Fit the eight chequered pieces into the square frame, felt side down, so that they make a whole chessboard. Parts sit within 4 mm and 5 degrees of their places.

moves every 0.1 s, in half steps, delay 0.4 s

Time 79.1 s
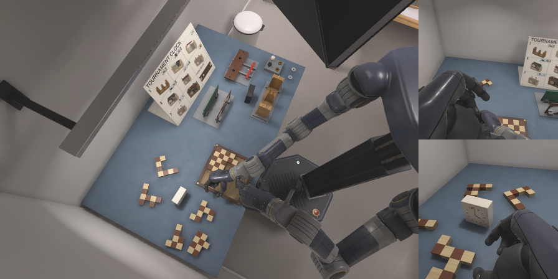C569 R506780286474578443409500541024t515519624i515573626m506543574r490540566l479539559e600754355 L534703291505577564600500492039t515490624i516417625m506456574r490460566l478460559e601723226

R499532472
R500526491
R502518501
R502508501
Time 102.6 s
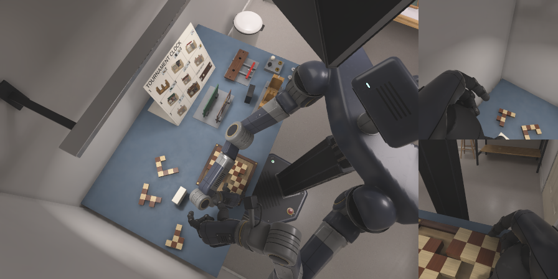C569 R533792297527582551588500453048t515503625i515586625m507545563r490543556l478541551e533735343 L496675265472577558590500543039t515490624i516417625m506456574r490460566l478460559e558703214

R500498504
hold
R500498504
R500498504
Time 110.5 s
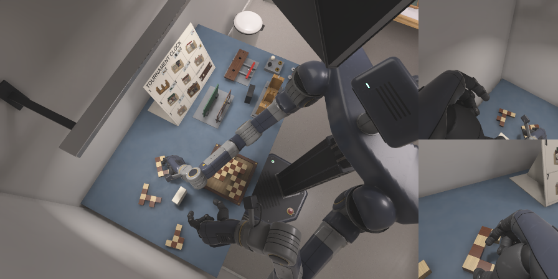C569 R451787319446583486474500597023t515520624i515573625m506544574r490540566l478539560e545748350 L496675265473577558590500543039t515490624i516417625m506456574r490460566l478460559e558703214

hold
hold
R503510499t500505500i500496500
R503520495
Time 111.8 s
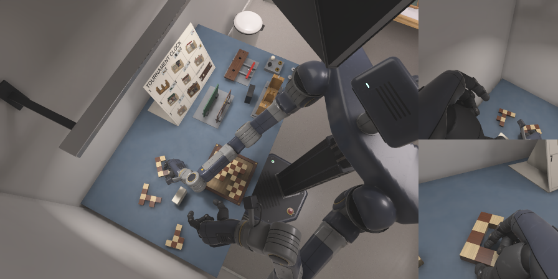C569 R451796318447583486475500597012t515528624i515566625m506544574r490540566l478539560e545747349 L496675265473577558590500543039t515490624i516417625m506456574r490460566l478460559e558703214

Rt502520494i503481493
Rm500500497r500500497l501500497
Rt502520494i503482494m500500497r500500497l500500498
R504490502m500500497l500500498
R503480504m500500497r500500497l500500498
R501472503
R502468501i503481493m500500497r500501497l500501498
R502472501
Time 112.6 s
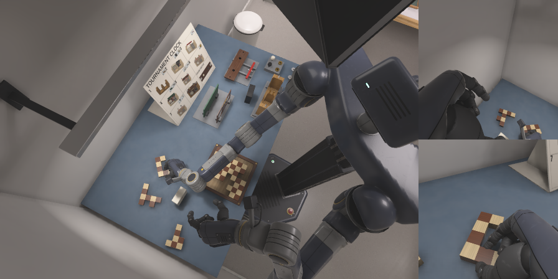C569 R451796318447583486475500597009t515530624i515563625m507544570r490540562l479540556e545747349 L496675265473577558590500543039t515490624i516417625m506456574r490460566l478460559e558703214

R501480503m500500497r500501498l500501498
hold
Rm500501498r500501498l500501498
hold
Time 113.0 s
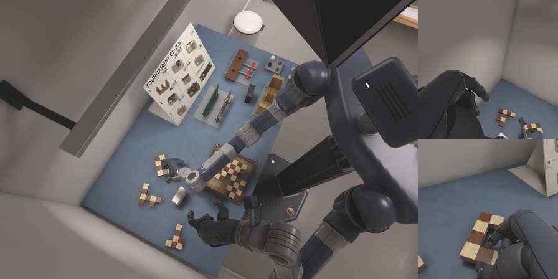C569 R451790318447583486475501597009t515530624i515564625m507544566r490540559l479540553e545747349 L496675265473577558590500543039t515490624i516417625m506456574r490460566l478460559e558703214

hold
Rm500500499r499502499e489494508
Re480490516
Re475488521
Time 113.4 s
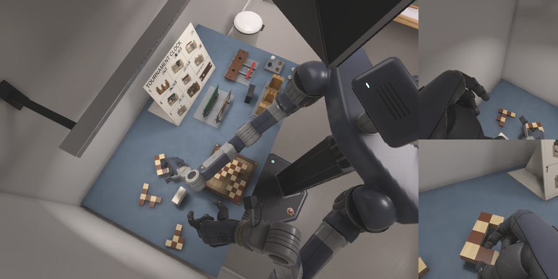C569 R451789318447583486475501597009t515530624i515564625m507545563r490542556l478542551e545747349 L496675265473577558590500543039t515490624i516417625m506456574r490460566l478460559e558703214

Re474486522
Re472484522
R502496501e471482521
Re472480519
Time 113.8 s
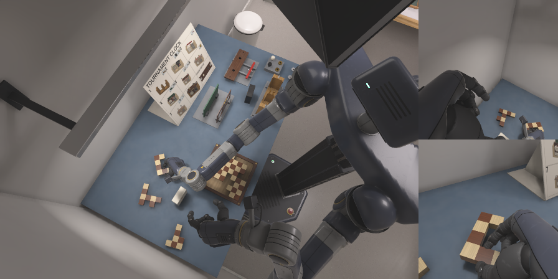C569 R451789318447583486475500597009t515530624i515564625m507545563r490543555l478542551e543746351 L496675265472577558590500543039t515490624i516417625m506456574r490460566l478460559e558703214

Re473478517
Re473476517
Re471474516
Re470472513
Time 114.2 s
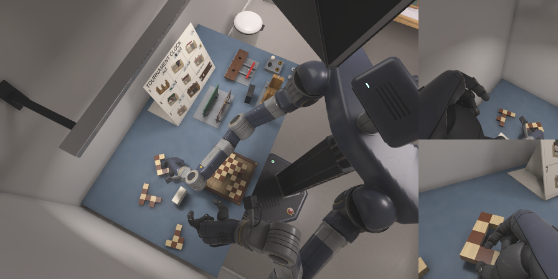C569 R451789318447583486475500597009t515530624i515564625m507545562r490543555l478542551e538744356 L496675265472577558590500543039t515490624i516417625m506456574r490460566l478460559e558703214

Re476476510
hold
R504498502
hold
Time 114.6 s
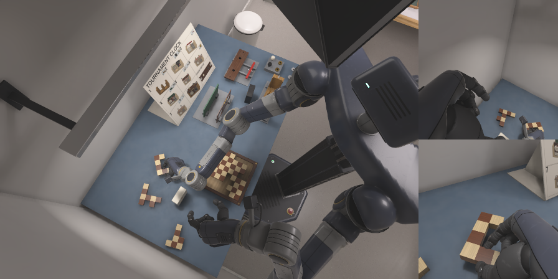C569 R451789318447583486475500597009t515530624i515564625m507545562r490543555l478542551e532739360 L496675265472577558590500543039t515490624i516417625m506456574r490460566l478460559e558703214

hold
hold
R499478502502496501500
R499458502502492501500
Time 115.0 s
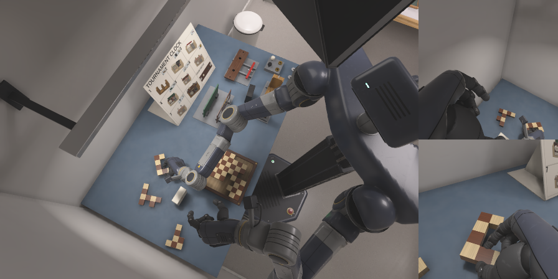C569 R451789318447583486475501597009t515530624i515564625m507545562r490543555l478542551e529736362 L496675265473577558590500543039t515490624i516417625m506456574r490460566l478460559e558703214

R498446504500484500500
R498444504500474500500e494492545
R498452504500468500500
R500462504500464500500
R504474505500462500500
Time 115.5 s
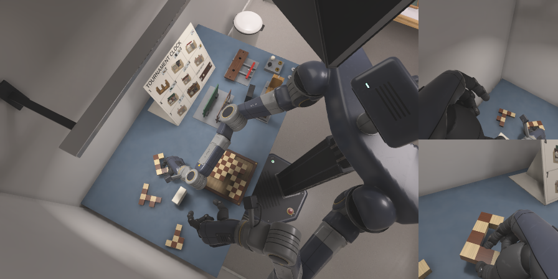C569 R451783318447583484470500595009t515530624i515564625m507545562r490543555l478542551e528736366 L496675265473577558590500543039t515490624i516417625m506456574r490460566l478460559e558703214

R506478506500464500500
R511482506499464502500e514502551
R513484505499462502500
R518488505500462500500
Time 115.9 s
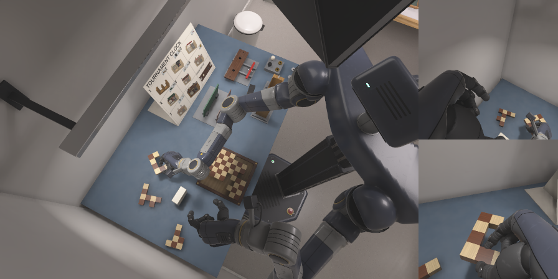C569 R450774318452584473451500587009t515530624i515564625m507545562r490543555l478542551e529735375 L496675265472577558590500543039t515490624i516417625m506456574r490460566l478460559e558703214

R521490507500464500500
R524492506500464500500
R527492505500464500500e522496548
R531492505499464502500e521492550
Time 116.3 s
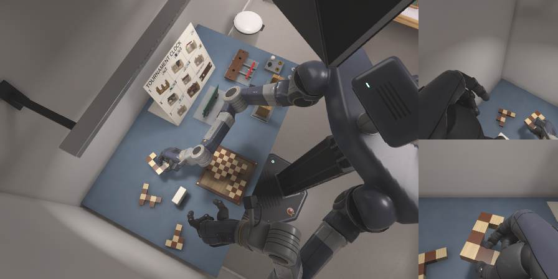C569 R452770318461583461428500570009t515530624i515564625m507545562r490543555l478542551e532736386 L496675265473577558590500543039t515490624i516417625m506456574r490460566l478460559e558703214

R535492507499464502500
R539494508498464499500
R541496508498462499500
R544498508500462500500e517474548
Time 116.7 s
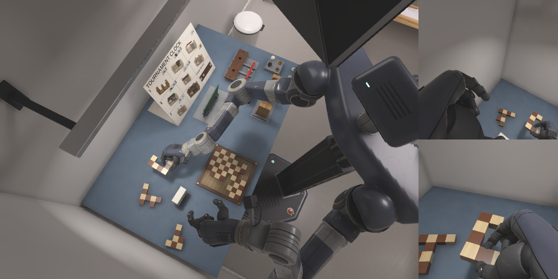C569 R458769319475584451410499545009t515530624i515564625m507545562r490543555l478542551e539737399 L496675265473577558590500543039t515490624i516417625m506456574r490460566l478460559e558703214

R546498507500464500500e513466548
R551498507500464500500e511462547
R554500509500462500500e509458546
R559500509500462500500e508452545
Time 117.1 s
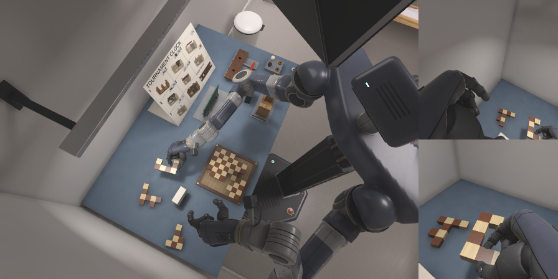C569 R467768320489583445402499518009t515530624i515564625m507545562r490543555l478542551e545733410 L496675266473577558590500543039t515490624i516417625m506456574r490460566l478460559e558703214

R561500508498464499500e502444542
R566502508498464499500
R570502508500462500500t500519494
R573504508500462500500
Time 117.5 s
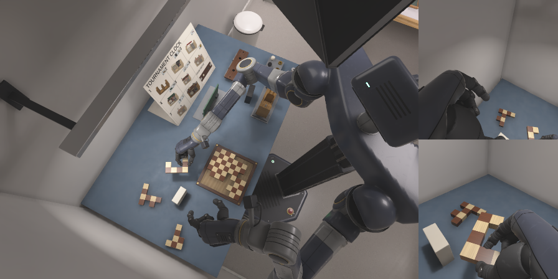C569 R477768322503583445400499494009t515530624i515564625m507545562r490543555l478542551e547727417 L496675266473577558590500543039t515490624i516417625m506456574r490460566l478460559e558703214

R575506509501464498500
R581506510501464498500
R586508510500462500500
R589512507498462499500t503519494
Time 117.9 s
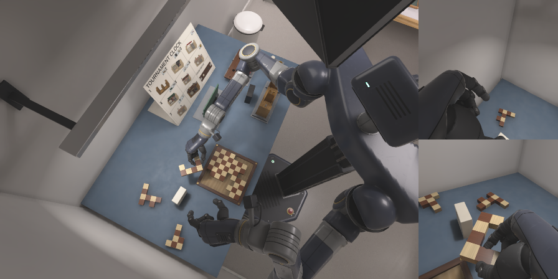C569 R494769324520583448407499463009t514530624i515564625m507545562r490543555l478542551e548712428 L496675266473577558590500543039t515490624i516417625m506456574r490460566l478460559e558703214

R592514506498462499500e534518509
R595518508500462500500
R597524509500462500500
R597530509500464500500
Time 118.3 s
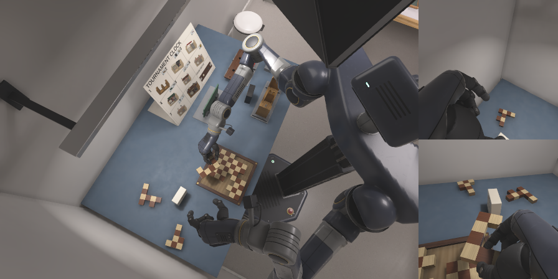C569 R509770326532583454418499442009t513530624i515564625m507545562r490543555l478542551e552709431 L496675266473577558590500543039t515490624i516417625m506456574r490460566l478460559e558703214

R593538509500466500500e522516501
R575546509500472500500
R555548507500480500500
R532542504
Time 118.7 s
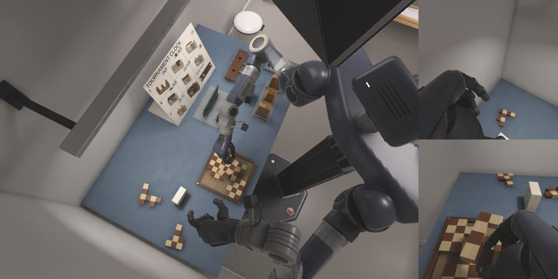C569 R533776329544583466440499420009t514530624i515564625m507545562r490543555l478542551e562714433 L496675266473577558590500543039t515490624i516417625m506456574r490460566l478460559e558703214

R512534502500496500500
R504522500
R501510498
R500504500
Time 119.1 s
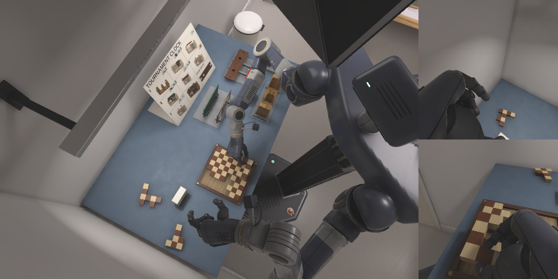C569 R547784330550583474455499411009t514530624i515564625m507545562r490543555l478542551e565718433 L496675266473577558590500543039t515490624i516417625m506456574r490460566l478460559e558703214

hold
hold
hold
hold
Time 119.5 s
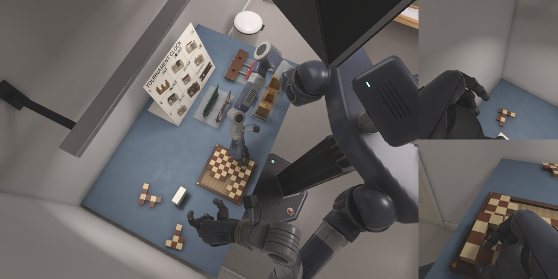C569 R548790331550583475456499410009t514530624i515564625m507545562r490543555l478542551e566721431 L496675266473577558590500543039t515490624i516417625m506456574r490460566l478460559e558703214

hold
R501498498
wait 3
R504500497501504498500
R504500497501506498500
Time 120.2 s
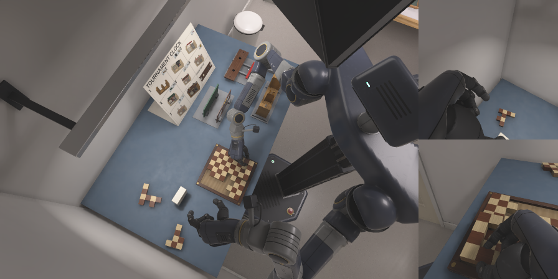C569 R548790331550583475456499410009t514530624i515564625m507545562r490543555l478542551e566721431 L496675266473577558590500543039t515490624i516417625m506456574r490460566l478460559e558703214

R504498497501504498500
hold
R503500499
hold
hold
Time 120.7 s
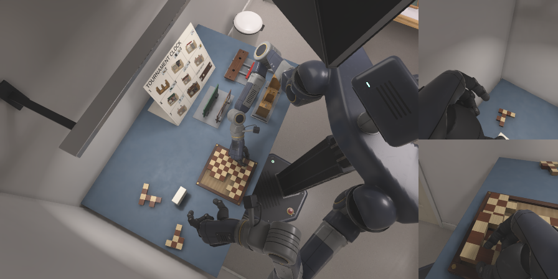C569 R548790330550582474454500411009t514530624i515564625m507545562r490543555l478542551e566721431 L496675266473577558590500543039t515490624i516417625m506456574r490460566l478460559e558703214

hold
R504500500
R504502500t503519494i503481494
hold
R502502501
R502504501
R503506499
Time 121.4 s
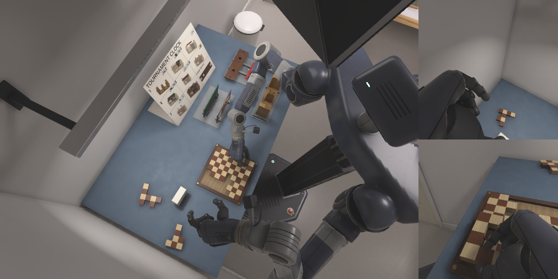C569 R549790330551582474454500411009t514530624i515564625m507545562r490543555l478542551e566721431 L496675266473577558590500543039t515490624i516417625m506456574r490460566l478460559e558703214

hold
hold
hold
Rt501510497i501490497
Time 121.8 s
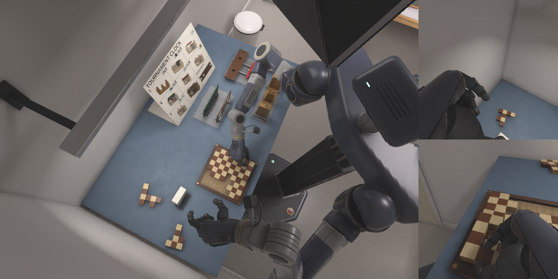C569 R549791330551582474454500411009t515530624i515564625m507545562r490543555l478542551e567721431 L496675266473577558590500543039t515490624i516417625m506456574r490460566l478460559e558703214

R500500500t499500500i500499500
Rt500498500i500501500
R502500501t500498500i500503500
Rt500497500i500504500
Rt501495500i500506500m500499503r500499502l500499501
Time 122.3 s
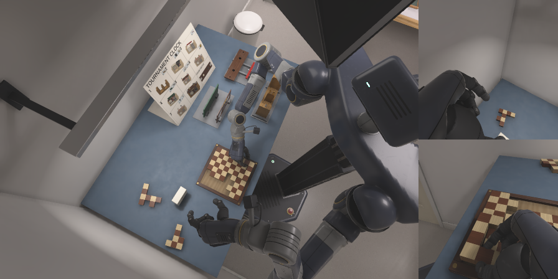C569 R549792330551582474454500411010t515529624i515564626m507545562r490543555l478542551e566722431 L496675266473577558590500543039t515490624i516417625m506456574r490460566l478460559e558703214

Ri500506500m500498507r501496503l501498505
Ri500506500m500498507r500499505l500499504
Rm499500506r500499504l501498504
Rm499501505r500500506l501499504
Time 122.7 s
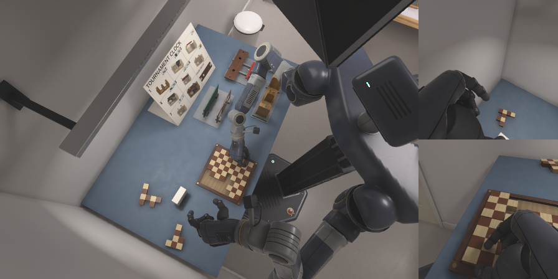C569 R549792330551582474454500411016t515525624i515568625m507545563r490543556l478542551e567722431 L496675266473577558590500543039t515490624i516417625m506456574r490460566l478460559e558703214

Rl501499504
Rr500500504
Ri499499500m500500501
Rm500500501l500500501
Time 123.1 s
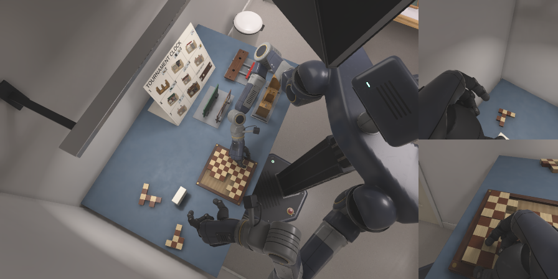C569 R549792330551582474454500411020t515523624i515573625m506543571r490540562l479539556e567722431 L496675266473577558590500543039t515490624i516417625m506456574r490460566l478460559e558703214

R503496499i499498500
R502490501
R502480501i500498500
R503470499
R503470499e487478507
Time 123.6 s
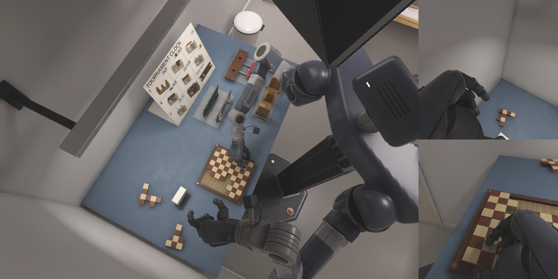C569 R549792330551582474454500411021t515522624i515573625m506543574r490540566l479539559e567721431 L496675266473577558590500543039t515490624i516417625m506456574r490460566l478460559e558703214

R503476499e488482505
R501484498
hold
R502498501
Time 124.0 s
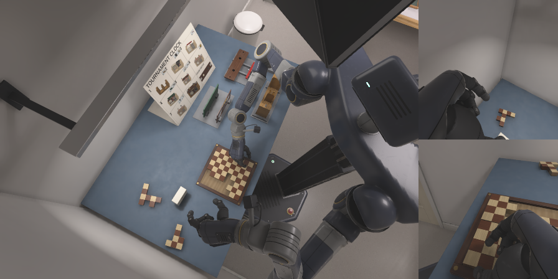C569 R549787330550582474454500411020t515522624i515572625m506543574r490540566l479539560e565718433 L496675266473577558590500543039t515490624i516417625m506456574r490460566l478460559e558703214

hold
hold
R483492493500508500500
R462486486500514500500
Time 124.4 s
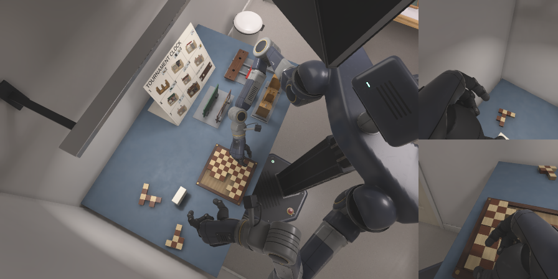C569 R549784330550582474454500411020t515522624i515572625m506543574r490540566l479539560e565717433 L496675266473577558590500543039t515490624i516417625m506456574r490460566l478460559e558703214

R442482480500522500500
R427480474500528500500
R415478472500532500500
R408478468502534501500e446490482
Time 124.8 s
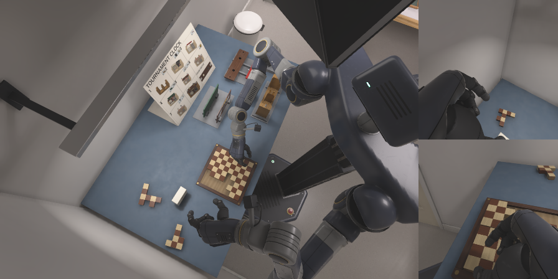C569 R546783329550582472450500413020t515522624i515571625m506543574r490540566l479539560e564717433 L496675266472577558590500543039t515490624i516417625m506456574r490460566l478460559e558703214

R406478468501536503500e442488478
R404478467499536502500e448494474
R404478467499536502500
R406478468499536502500
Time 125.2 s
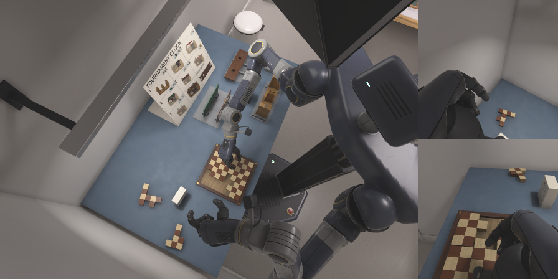C569 R529779323543582462433501426020t515522624i515571625m506543574r490540566l479539560e555716429 L496675266473577558590500543039t515490624i516417625m506456574r490460566l478460559e558703214

R406480468500536500500
R406480468500536500500
R406480468501536503500e468536446
R404482467501538503500e463530442
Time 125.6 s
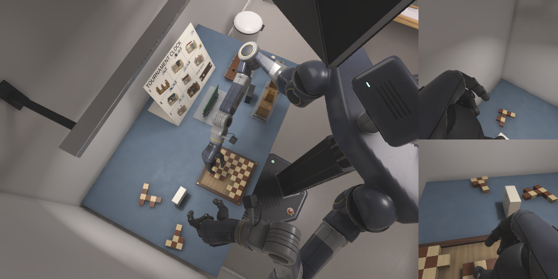C569 R509775316533582454418501443020t515522624i515571625m506543574r490540566l479539560e547716425 L496675266473577558590500543039t515490624i516417625m506456574r490460566l478460559e558703214

R404482467502538501500
R406482468502536501500
R406482468501536503500e457508429
R406482468499536502500e454498425
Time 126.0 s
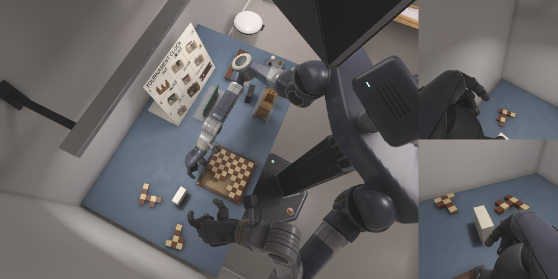C569 R488770309520582446406501466020t515522624i515571625m506543574r490540566l479539560e540723415 L496675266472577558590500543039t515490624i516417625m506456574r490460566l478460559e558703214

R414482470499534502500e456492426
R424484473502530501500e463486430
R441488479502524501500e471486441
R460492485501518503500e480488457
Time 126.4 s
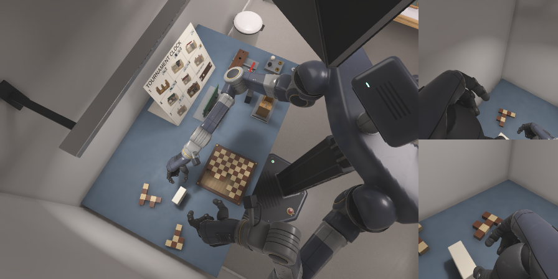C569 R463766300502582443400500496020t515522624i515571625m506543574r490540566l479539560e528726397 L496675266473577558590500543039t515490624i516417625m506456574r490460566l478460559e558703214

R481494494e488494475
hold
R501500503
R502500501500500500500
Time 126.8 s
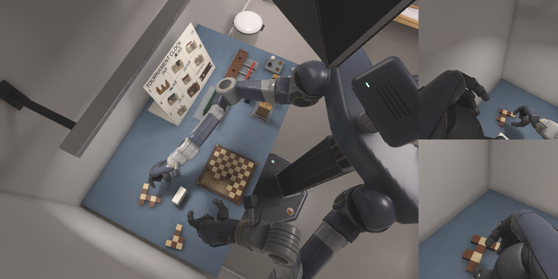C569 R448763294491582444401501516020t515522624i515571625m506543574r490540566l479539560e522723385 L496675265472577558590500543039t515490624i516417625m506456574r490460566l478460559e558703214

hold
L502500501
R504508502e499508497 L502508501e499510502
R504522502e499522497 L504522502e500524500
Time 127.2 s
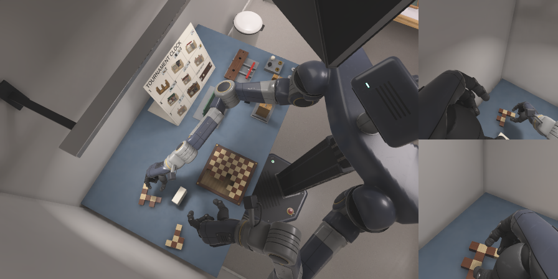C569 R446763294489582444402500519020t515522624i515571625m506543574r490540566l479539560e521723384 L496675265472577558590500543039t515490624i516417625m506456574r490460566l478460559e558703214

R502536501e499536497 L504536502e500538500
R502546501e500544496 L502548501e502548501
R502550501e502546496 L502550501e502552501
R502546501e500544496 L502546501e502548501
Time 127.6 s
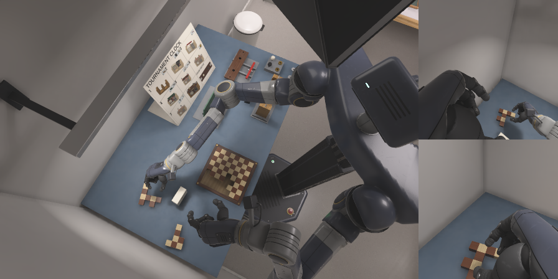C569 R446764294489582444402500519020t515522624i515571625m506543574r490540566l479539560e521724384 L496676265472577558590500543039t515490624i516417625m506456574r490460566l478460559e558704214

R502538501e499540497 L504538502e500542500
R502536501e499538497 L504536502e499540502
R502534501e496536498 L502534501e499536502
R502538501e498538499 L502538501e500540500
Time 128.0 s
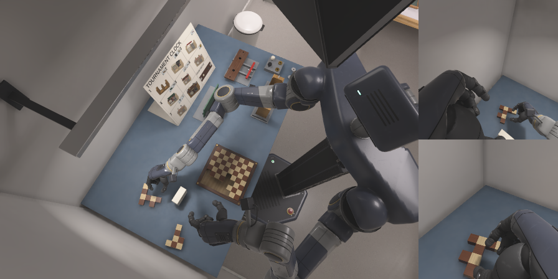C569 R446775294490582444402500519020t515522624i515571625m506543574r490540566l479539560e522735383 L496687266473577558590500543039t515490624i516417625m506456574r490460566l478460559e558716214

R502536501e498538499 L502538501e500540500
R504526502e496534500 L502526501e496530500
R502510501 L504510502
R502500501 L504500502
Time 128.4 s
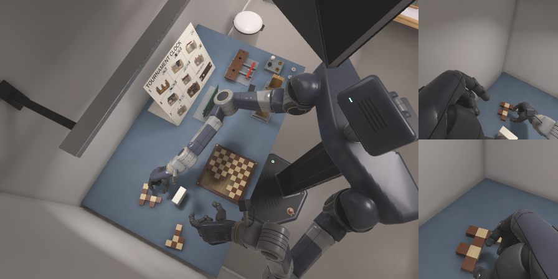C569 R446782294489582444402500519020t515522624i515571625m506543574r490540566l479539560e522742383 L496695266472577558590500543039t515490624i516417625m506456574r490460566l478460559e558723214

hold
hold
hold
R492488502t499498500i500502500
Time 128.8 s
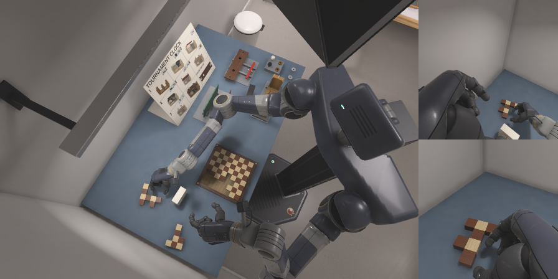C569 R445788294489582444402500519020t515522624i515571625m506543574r490540566l479539560e521748384 L496700266473577558590500543039t515490624i516417625m506456574r490460566l478460559e558728214

R478478504
R452480508t500498500
R431490510
R428504511
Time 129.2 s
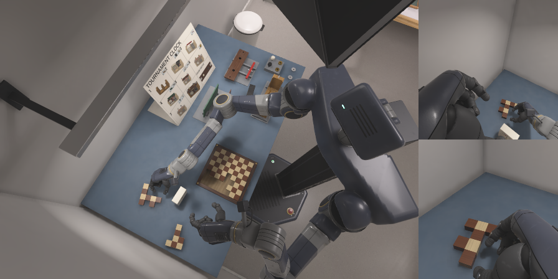C569 R446788294490582444402500519020t515522624i515571625m506543574r490540566l479539560e521748384 L496700266472577558590500543039t515490624i516417625m506456574r490460566l478460559e558728214

R438514510
R461520509
R484522505499502502500
R497518501e499500488
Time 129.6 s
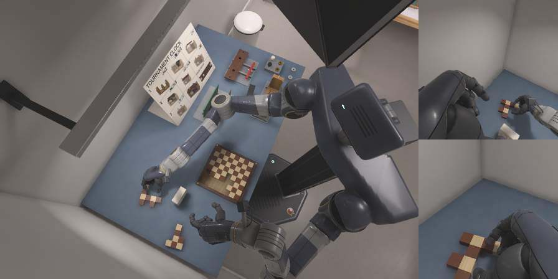C569 R433785296490582444402500518023t515520624i515573626m506544574r490540566l479539560e517743378 L496700266472577558590500543039t515490624i516417625m506456574r490460566l478460559e558728214

R502510501
R504504502
R504502502
hold
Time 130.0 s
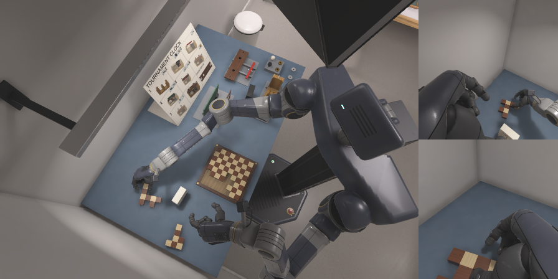C569 R426790297489582444402500519023t515520624i515573626m506544574r490540566l479539560e517742373 L496701266473577558590500543039t515490624i516417625m506456574r490460566l478460559e558728214

hold
hold
hold
R504498502
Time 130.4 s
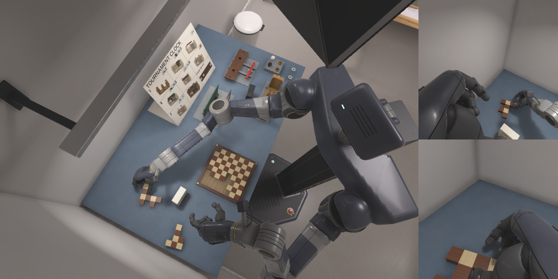C569 R426791297489582444402500519023t515520624i515573626m506544574r490540566l479539560e517742373 L496700266473577558590500543039t515490624i516417625m506456574r490460566l478460559e558728214

hold
R504498502
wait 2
R504508497t500505500i500494500
R506520494
R505526496t500505500i500494500
R503522499t500504500i500494500
R504514502t500504500i500494500
Rt499504500i500494500
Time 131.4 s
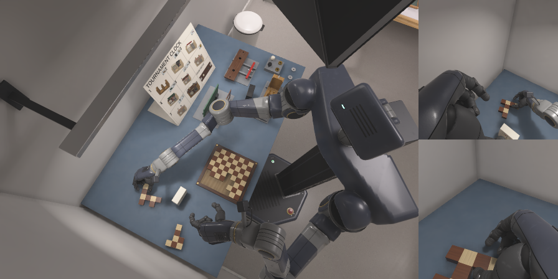C569 R426793296489582444402500519018t515524624i515569626m506544574r490540566l479539560e517743372 L496700266473577558590500543039t515490624i516417625m506456574r490460566l478460559e558728214

R502500501t500502500i500498500
Rt500506498i501491497m500500499l500500499
Rt501514496i502485495m500500497r500500497l501500497
Rt502520493i504480492
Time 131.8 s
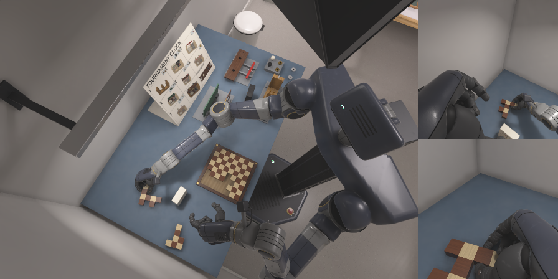C569 R426796296489582444402500519011t515528625i515564626m506544574r490540566l479539560e518744371 L496700266473577558590500543039t515490624i516417625m506456574r490460566l478460559e558728214

Ri503481493m500500497r500500497l501501497
R504496502t502520494i503481493m500500497r500500497l501501497
R504488502m500500497
R504480502m500500497r500500497l500500498
